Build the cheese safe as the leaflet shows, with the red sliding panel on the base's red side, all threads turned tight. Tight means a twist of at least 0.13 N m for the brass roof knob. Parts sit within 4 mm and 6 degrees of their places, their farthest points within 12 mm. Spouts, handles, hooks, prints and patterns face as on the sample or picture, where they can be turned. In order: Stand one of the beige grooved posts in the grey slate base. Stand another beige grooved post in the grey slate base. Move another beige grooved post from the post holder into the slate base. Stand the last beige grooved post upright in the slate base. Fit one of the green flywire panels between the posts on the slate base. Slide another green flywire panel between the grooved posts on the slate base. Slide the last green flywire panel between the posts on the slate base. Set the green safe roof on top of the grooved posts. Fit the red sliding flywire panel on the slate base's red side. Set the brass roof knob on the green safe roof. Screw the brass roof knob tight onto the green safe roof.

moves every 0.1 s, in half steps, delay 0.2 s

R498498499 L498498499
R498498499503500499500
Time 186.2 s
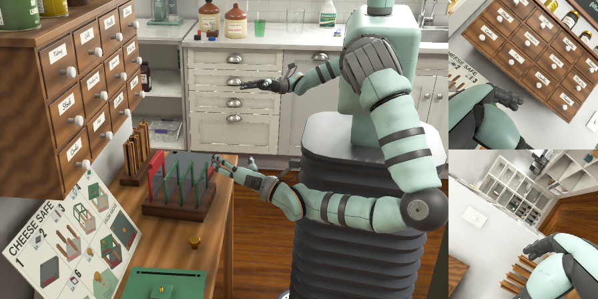C528 R528643654437485424422520560080t513490603i518589604m503590605e634610658 L507640504465492593591521536081t513510603i518411604m503411605e599629433

R493502496513502498500
R482506491532506498500
R471510490551508496500
R466514494570510493500
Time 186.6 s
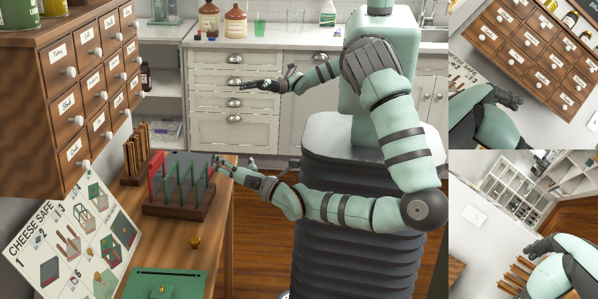C528 R525645653435499424424510565080t513490603i518589604m503590605e634611658 L507640505465492593591521536081t513510603i518411604m503411605e599629433

R462512505585514490500
R463506520596520487500
R467496536604524485500
R476482551606526482500
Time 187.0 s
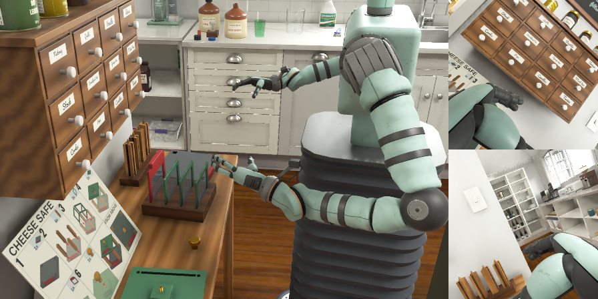C528 R517649657429549450432470567080t513490603i518589604m503590605e633615656 L507640505465492593591521536081t513510603i518411604m503411605e599629433

R488466563601530479500e494520487
R500454567592534478500
R511450563581534478500e494520487
R520448556565532481500e496518488
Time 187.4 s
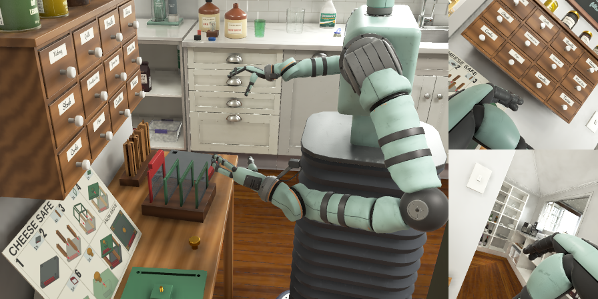C528 R515644671434575507437439549080t513490603i518589604m503590605e632618654 L507640504465492593591521536081t513510603i518411604m503411605e599629433

R521456543547526484500e496514491
R515470525529518490500
R507486511514508497500
hold
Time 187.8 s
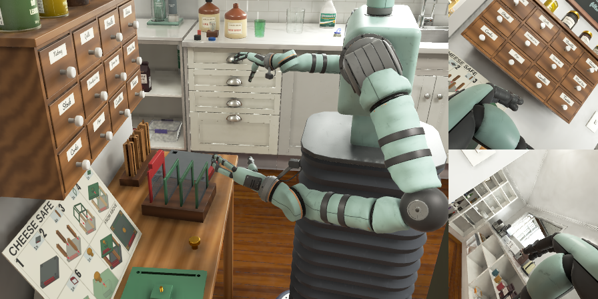C528 R520634682448571547437431536080t513490603i518589604m503590605e631621652 L507640504465492593591521536081t513510603i518411604m503411605e599629433

hold
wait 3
R498496499
hold
R499496497
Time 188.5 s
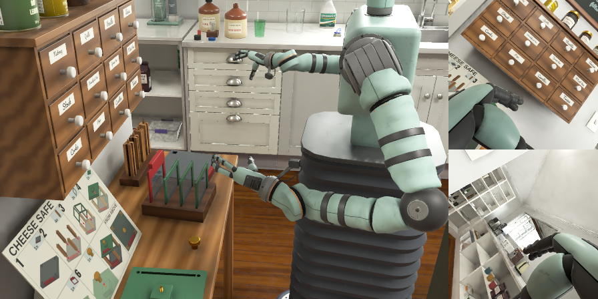C528 R520634682448571548438430535080t513490603i518589604m503590605e631621652 L507640504465492593591521536081t513510603i518411604m503411605e599629433

hold
hold
B500499501
B500493509
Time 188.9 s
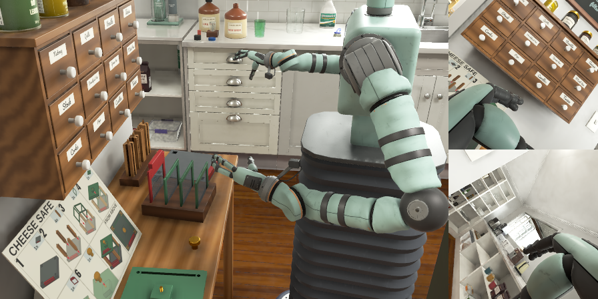C528 R520634682448571548438430535080t513490603i518589604m503590605e631621652 L507640504465492593591521536081t513510603i518411604m503411605e599629433

B500482522
B501471536
B502461548
B503452558
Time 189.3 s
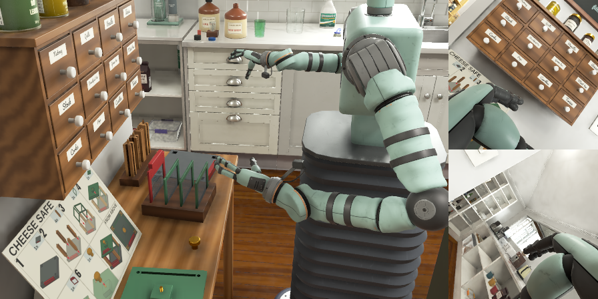C528 R512633682445570545435430531080t513490603i518589604m503590605e625621661 L511640504459492591589521542081t513510603i518411604m503411605e608629440

B503446566
B504444570
L497500498 B504443571
B504445568
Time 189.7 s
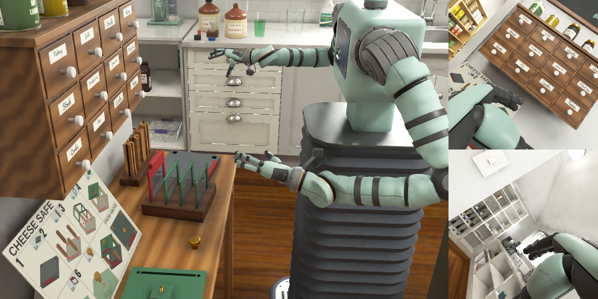C528 R490634688437571533431430518080t513490603i518589604m503590605e605621687 L523640513442492581579521558081t513510603i518411604m503411605e630629467

B504450563
B503456555
B502464544
B501475530
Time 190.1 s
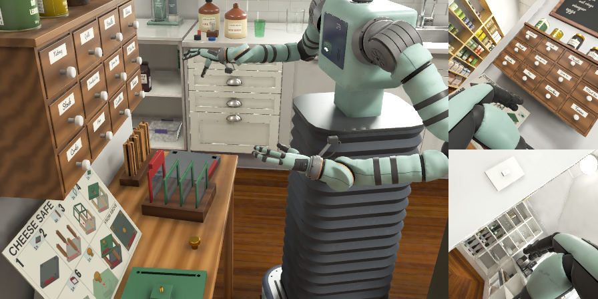C528 R466634686432571520428430504080t513490603i518589604m503590605e579621708 L533640521427493568566521572081t513510603i518411604m503411605e647629497

B500487516
hold
R503492490
hold
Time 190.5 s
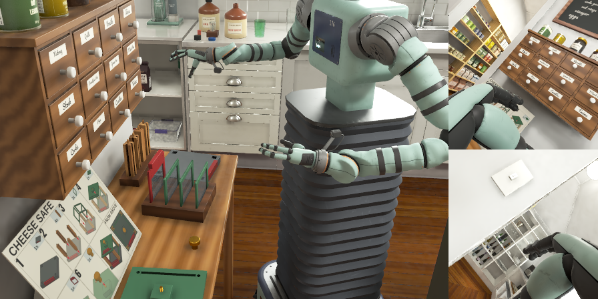C528 R458634685431571516428430500080t513490603i518589604m503590605e570621713 L535640524423493564561521576081t513510603i518411604m503411605e651628506

hold
hold
hold
hold
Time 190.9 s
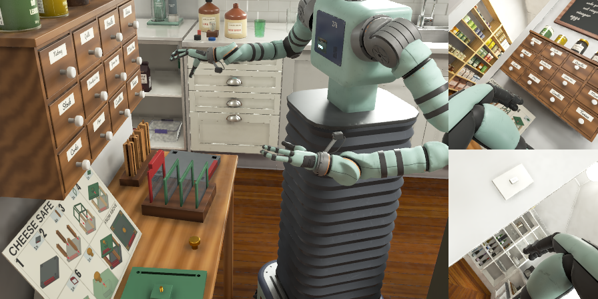C528 R459634684431571516428430500080t513490603i518589604m503590605e571621713 L535640524424492564561521576081t513510603i518411604m503411605e651629506

hold
hold
hold
R500500500e503510495 L500500500
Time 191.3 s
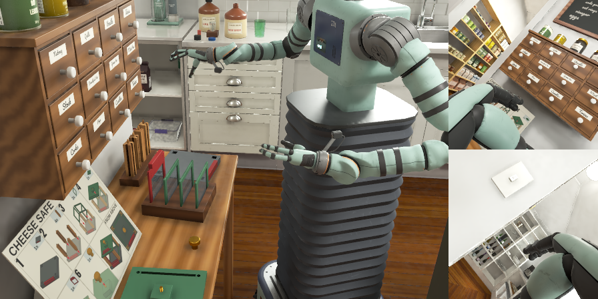C528 R459634684431571516428430500080t513490603i518589604m503590605e571621713 L535640524424492564561521576081t513510603i518411604m503411605e651629507

R500510500e508532484 L500510500e499508495
R500522500e510552476 L500522500e498518492
R498532499e508566475 L498532499e498530492
R498542499e506570474 L498542499e497538493
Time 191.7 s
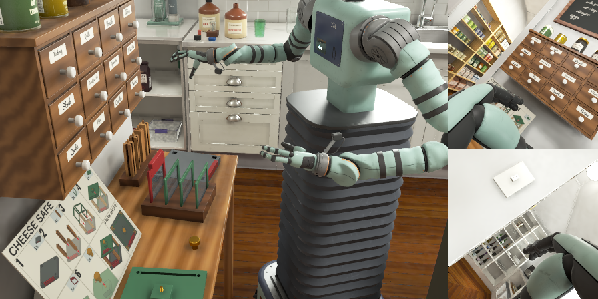C528 R459638685431571516428430500080t513490603i518589604m503590605e572627710 L536644524423492564561521576081t513510603i518411604m503411605e651631506

R499550497e508572470 L499550497e495538492
R501544498e507562476 L501542498e495534492
R500536500e503554483 L500536500e499534495
R500536500501500498500e501552487 L500536500501500498500e499534495
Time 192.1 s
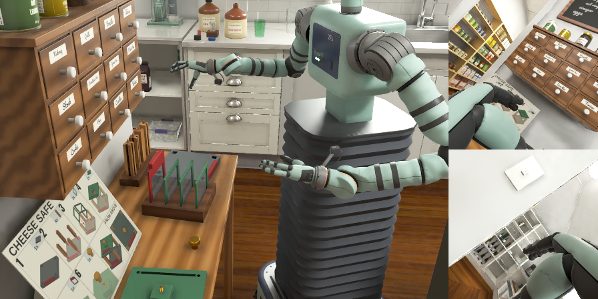C528 R459648684431571516428430500080t513490603i518589604m503590605e574642704 L535654523423492564561521576081t513510603i518411604m503411605e650639504

R500538500e501552487 L500538500e499534495
R500538500e503550488 L500538500e496534495
R500536500e502548489 L500536500e496534495
R500536500e502548489 L500536500e496534495
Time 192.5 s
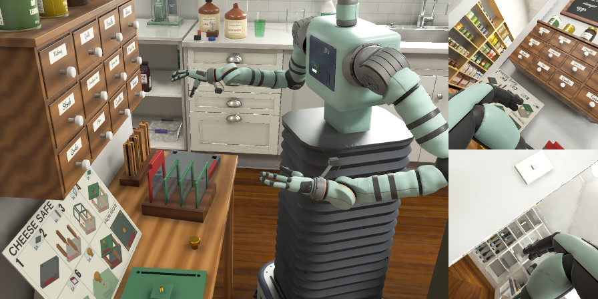C528 R459657684432571517428431500080t513490603i518589604m503590605e574654701 L535663524423493564562520576081t513510603i518411604m503411605e649647503

R500536500e500550488 L500538500e496534495
R501536498e500550488 L500536500e496534495
R501538498e500550488 L501538498e496534495
R500538500e500550488 L501538498e497532493
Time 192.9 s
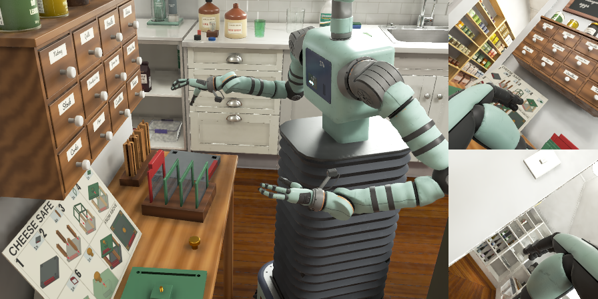C528 R459667684432571517427431499080t513490603i518589604m503590605e574665699 L535673524423493564562520576081t513510603i518411604m503411605e648654502

R500538500e501550487 L502538501e495532492
R500534500e501548487 L502536501e495532492
R501530498e501548487 L500532500e495530492
R502524501499500502500e499546490 L500526500499500502500e497528493
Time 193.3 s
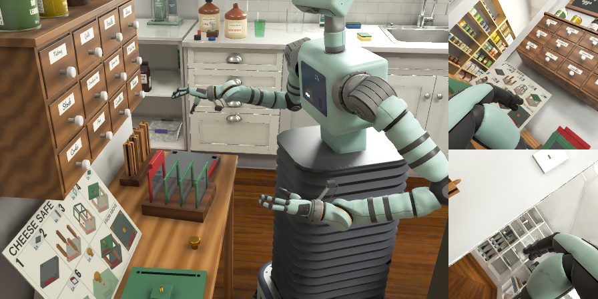C528 R458675684432571517427431500080t513490603i518589604m503590605e575676696 L535681523423493564562520576081t513510603i518411604m503411605e647661500

R502514501e498540492 L502516501e500522493
Re499524490
L503496499
hold
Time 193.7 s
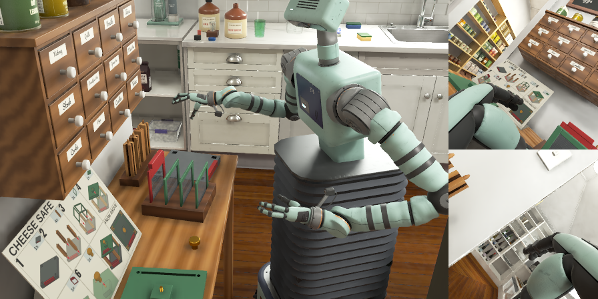C528 R458679684432571516428431500080t513490603i518589604m503590605e574684694 L535685524423493564562521576081t513510603i518411604m503411605e647666499

hold
hold
hold
L494502499494502499500
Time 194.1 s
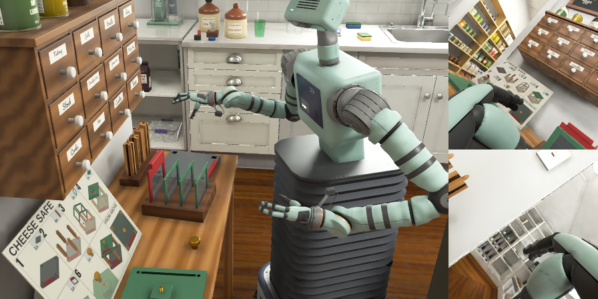C528 R459678684431571516428431500080t513490603i518589604m503590605e574684694 L535685524423493564561521576081t513510603i518411604m503411605e647666499

L477504496476504497500
L452508490452508495500
L430510481428512492500e444512450
L409506465408512490500e427506438
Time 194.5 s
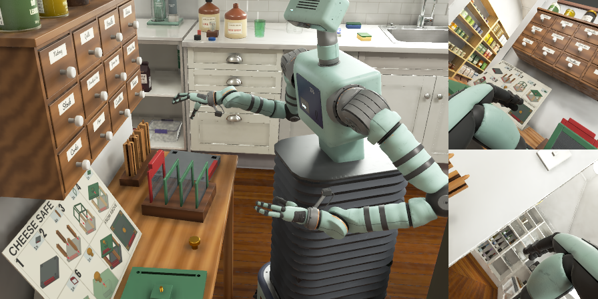C528 R459679684431571516428431500080t513490603i518589604m503590605e574684694 L530686523426507567565534568081t513510603i518411604m503411605e643667496

L397496446391510491500e415502435
L392476424379508493500
L395454407376502493500e406486439
L406430395382496495500e410480451
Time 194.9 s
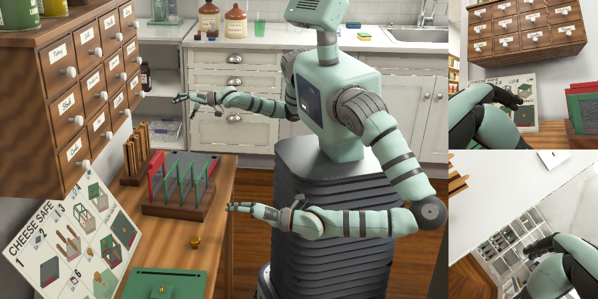C528 R459679684432571516428431500080t513490603i518589604m503590605e574684694 L507688510433559545572567520081t513510603i518411604m503411605e624667481

L423414396394494495500e421474457
L442408405410492495500e432472466
L463416425430492496500e449476476
L480438451454494498500e469484486
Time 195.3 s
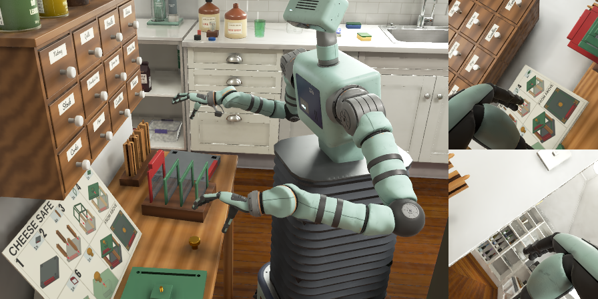C528 R458679684432571516428431500080t513490603i518589604m503590605e574684694 L490671486435575486575559469081t513510603i518411604m503410605e606661470

L493468477478496501500e484496495
L501488494493498500500e493502500
Le496504502
R502496501
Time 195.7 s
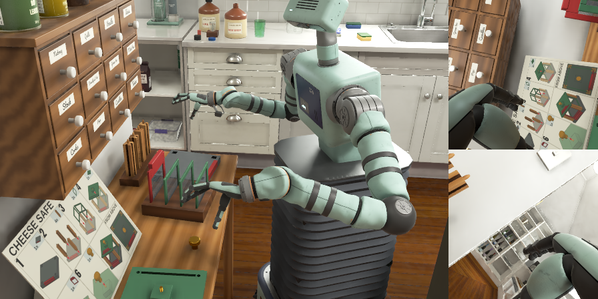C528 R459679684432571516428431500080t513490603i518589604m503590605e574684694 L487663478437571468576550459081t513510603i518411604m503410605e602658468

hold
hold
hold
L503496502
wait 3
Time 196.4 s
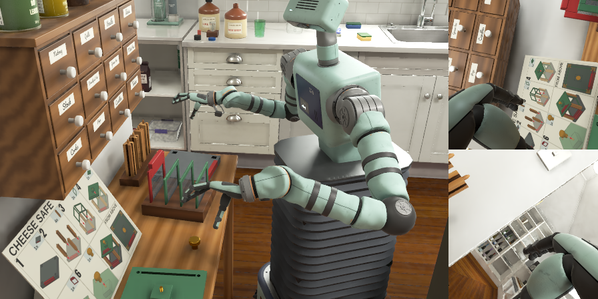C528 R459679684432571516428431500080t513490603i518589604m503590605e574684694 L487663479437571468576550459081t513510603i518411604m503410605e602659469

R496490491499500497500t500505501i500495501m500494500
R488480477498502492500t500511501i500489501m500489500
R476470458498504485500t500511501i500488501m500488500
R464460439494506478500t500512500i500489500m500488500
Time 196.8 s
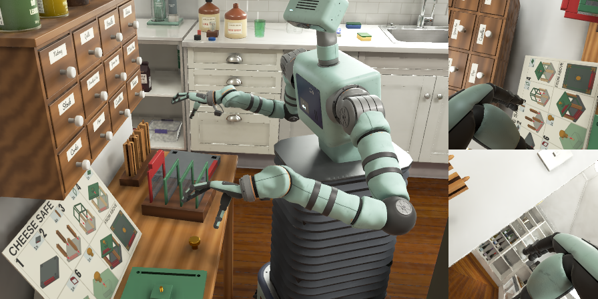C528 R457676681435574516425434501072t513497605i518581606m503582605e571684694 L487663479437571468576550459081t513510603i518411604m503410605e602659469

R455450424493506473500t500511500i500489500m500488500
R449444414491506469500t500501500i500501500m500499500
R447446410490508466500t500512500i500493500m500496500 L502496501
R446454407490508466500t500502500i500498500
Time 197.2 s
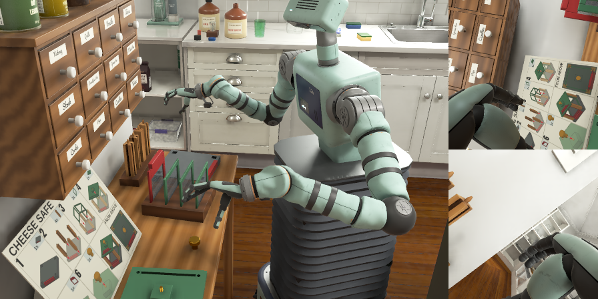C528 R446666663453587514413452509054t513506605i518573606m503572605e543686684 L487663479437571468576550459081t513510603i518411604m503410605e602659469

R445466404490508466500t500503500m500495500
R443478403488508465500t500503500i500498500m500498500
R443488403488508465500t501520497i500487498m500494499
R445498409489508468500t500501500i500498500m500498500
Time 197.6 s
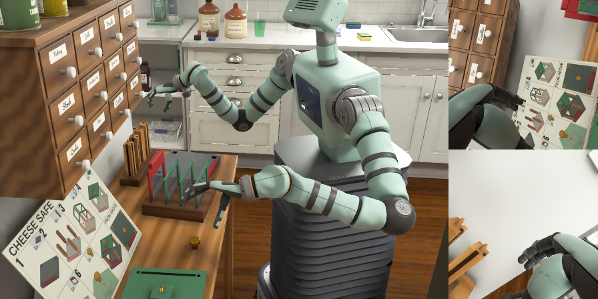C528 R435661644476597509405475517045t513511605i518569606m503569605e514679657 L487663479437571468576550459081t513510603i518411604m503410605e602659469

R455506424489506475500
R467508446491506480500
R481508470493504489500i500502500
R491508488496502495500
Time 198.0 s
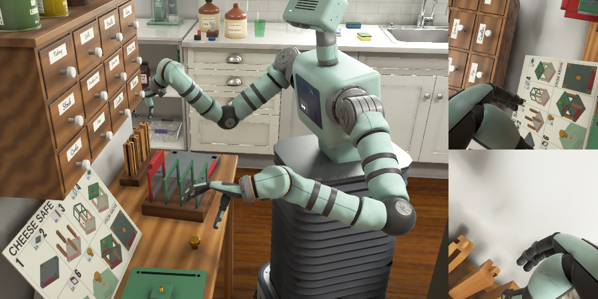C528 R426662626497600502403497523040t513513605i518566606m504566605e503666639 L487663479437571468576550459081t513510603i518411604m503410605e603659469

R497504498
hold
hold
hold
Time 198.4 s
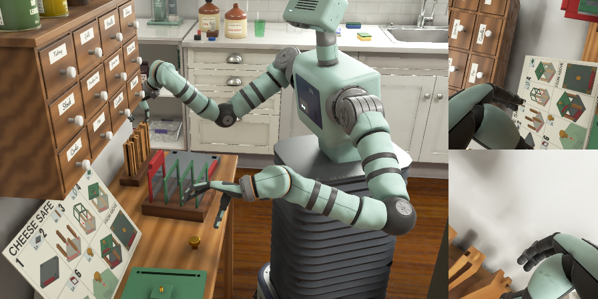C528 R424664624500600500403500523042t513512605i518566606m504566605e502665638 L487663479437571468576550459081t513510603i518411604m503410605e603658469

hold
R502498504
R503498507
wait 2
R501504503t500502500i500499500m500499500
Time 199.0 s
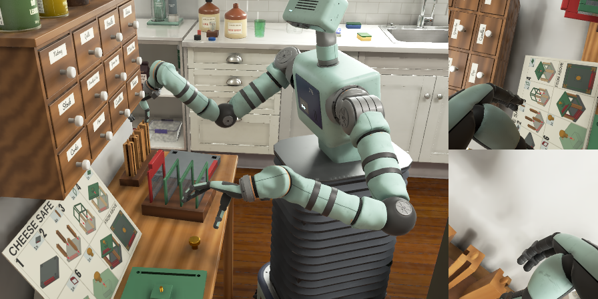C528 R424664624499600500403499523042t513512605i518566606m504566605e503665638 L487663479437571468576550459081t513510603i518411604m503410605e603658469

R501512503500498500500t500504500i500497500
R499528502t501518497i500489498m500494499
R500542500t500502500i500498500m500499500e509516524
R499554502t501515497i500490498m500493499
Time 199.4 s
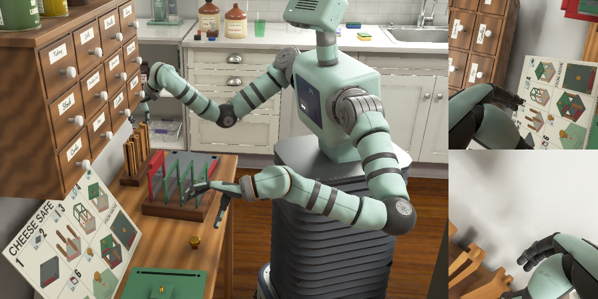C528 R424669624500600500403500523028t513521604i518560605m504563605e504667639 L487663479437571468576550459081t513510603i518411604m503410605e603658469

R501560503t499494501i500503501m500500501
R502562501498498499500
R502560501t499492500i500503500m500502500
R502544504t500496500
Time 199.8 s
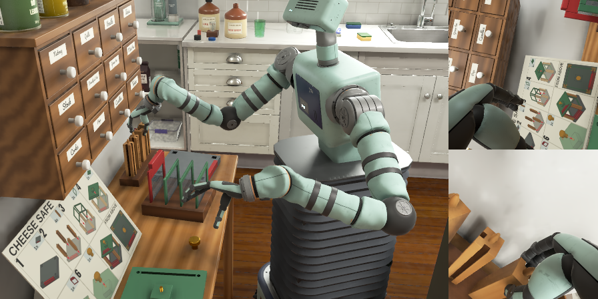C528 R424681624500600500402500522030t513519604i518561605m504562606e507672644 L487663479437571468576550459081t513510603i518411604m503410605e603658469

R502526504499500502500t500499500
R502512501
hold
hold
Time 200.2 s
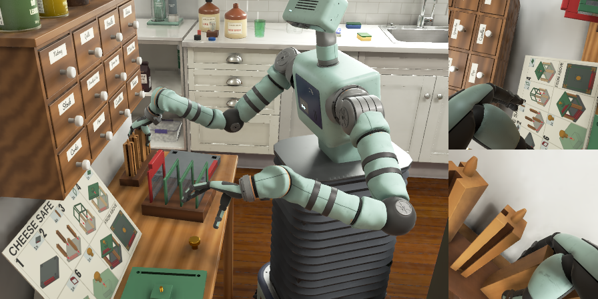C528 R424688624500600500402500522034t512516604i518563605m504563605e509674646 L487663479437571468576550459081t513510603i518411604m503410605e603658469

hold
Rt500503500i500498500m500498500
Rt500505500i500496500m500495500
Rt500505500
Rt500505500i500496500m500495500
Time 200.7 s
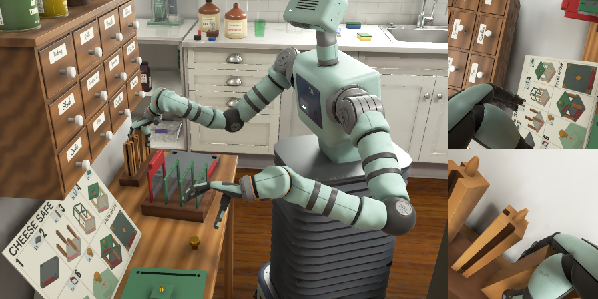C528 R424688624500600500402500522028t512519605i518560605m504560605e509674646 L487663479437571468576550459081t513510603i518411604m503410605e603658469

Rt500504500i500501500m500501500
Rt501500500i500501500m500499500
Rt502515496i499491498m500494498
Rt503529488i499480494m500488496
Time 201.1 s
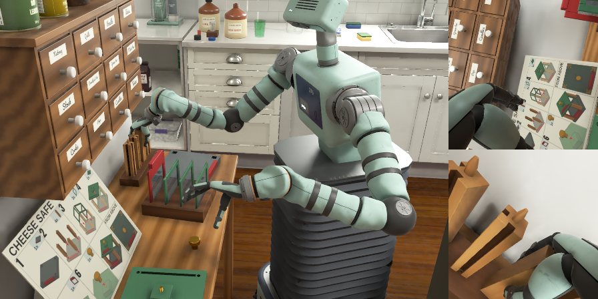C528 R424688624499600500402500522026t513521605i518560605m503560605e509674646 L487663479437571468576550459081t513510603i518411604m503410605e603658469

R502498501t505538480i499474490m500485494
R502492501
R502482504t505537480i500474489m501484494
R502462504t503537480
